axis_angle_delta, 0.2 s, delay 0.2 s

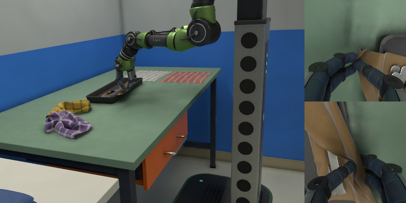R 502 23 859, 0 0 -100, -100 -4 0, 0, tips 0 -6 146, 12 7 148, -12 6 148. L 437 158 872, 0 0 -100, 100 5 0, 0, tips 0 6 145, 12 -6 147, -12 -4 147. Base. Camera -269 1350 1204, 41 -87 -28, -91 -42 -5

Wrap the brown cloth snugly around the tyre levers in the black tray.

right position: -0.9 0.2 -0.6; rotation: 0.27 0.88 -0.40 0.1; thumb: 0.0 1.8 -0.9; index: 0.0 -1.5 -0.7; middle: 0.0 -1.4 -0.7
left position: -1.5 0.0 -1.8; gripper: 0.0; thumb: 0.0 -1.6 -0.7; index: 0.0 1.5 -0.6; middle: 0.0 1.3 -0.6
